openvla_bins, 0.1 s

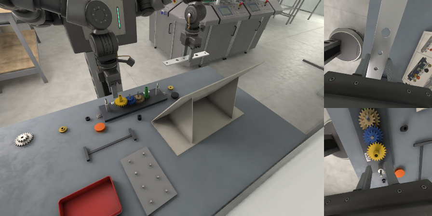R -205 -66 667, -7 70 71, 51 64 -58, 32. L 134 -267 840, -6 70 71, 52 63 -58, 39. Base. Camera 1401, 6 -70 -71

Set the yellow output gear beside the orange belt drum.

132 131 134 128 128 128 74 128 128 128 128 128 128 67 128 128 128
